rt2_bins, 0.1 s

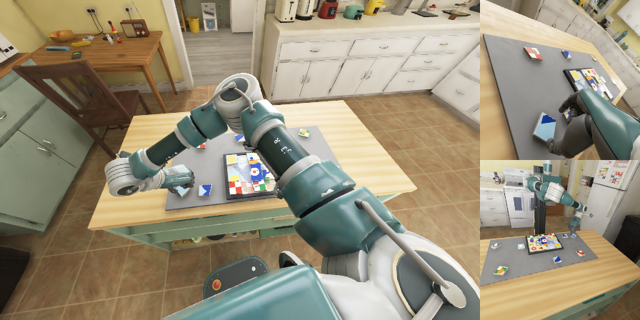R 445 80 52, -1 0 -100, 39 -92 0, 35, tips 15 13 124, 15 81 125, 6 44 74, -10 40 66, -21 39 59. Base. Camera 123 -24 580, 55 -20 -81, -33 -94 0

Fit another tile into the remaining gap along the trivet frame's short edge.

0 128 129 128 128 128 128 162 128 128 128 128 128 128 128 128 128 128 128 128 128 128 128 128 128 128
